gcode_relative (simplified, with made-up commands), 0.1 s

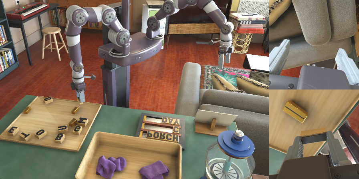R -14 -458 76, 0 0 -100, -94 33 0, 49. L 567 234 258, 16 0 -99, 0 -100 0, 94. Base. Camera 974 -1157 895, -53 66 -54, 77 64 3

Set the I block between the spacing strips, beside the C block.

T1 G91 G1 X25.5 Y-4.4 Z5.3 A0.3 B0.1 C7.2 S39.6
